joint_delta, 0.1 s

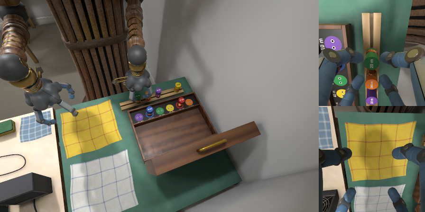R joints -24 -24 22 129 17 -105 -37, 362 -237 201, 0 14 -99, 70 70 10, 111, tips 0 -65 179, 65 0 179, 0 66 179, -65 0 179. L joints -1 -25 -15 118 -6 -94 60, 329 124 108, 0 0 -100, -70 -72 0, 54, tips 0 37 178, 36 0 178, 0 -37 178, -36 0 179. Torso joints 632. Camera 839 -25 922, -43 25 -87, 35 93 9

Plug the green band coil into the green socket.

R500500500499501499500501t500500500i500500500m500500500r500500500 L500501500499500499500501t500500500i501500500m500499500r500500499
